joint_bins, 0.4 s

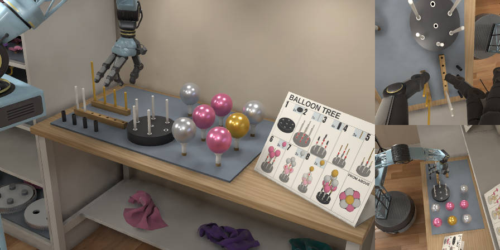R joints 17 52 41 99 -39 51 -136, 705 144 207, -10 0 -100, -99 3 10, 35, tips 0 -31 176, 30 124 157, 0 28 178, -30 125 157. Torso joints 611. Camera -535 -1323 910, 67 61 -43, 68 -74 0

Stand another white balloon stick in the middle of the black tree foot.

103 131 133 130 122 128 131 60 128 128 128 128 128 128 128 128 128 128 128 128 128
